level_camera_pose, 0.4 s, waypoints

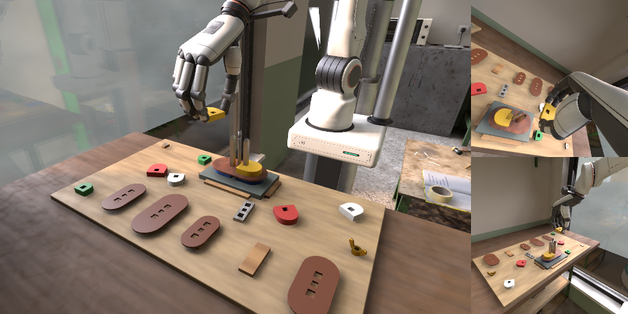R -45 199 600, -3 100 1, -69 -1 -72, 45, tips 22 35 176, 30 101 178, 5 101 178, -18 96 173, -39 99 155. Base. Camera 380, 1 47 88, 100 -1 0
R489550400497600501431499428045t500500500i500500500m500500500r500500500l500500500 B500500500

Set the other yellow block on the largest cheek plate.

R499551397500600500447499415030t500515497i499491498m500493498r500501500
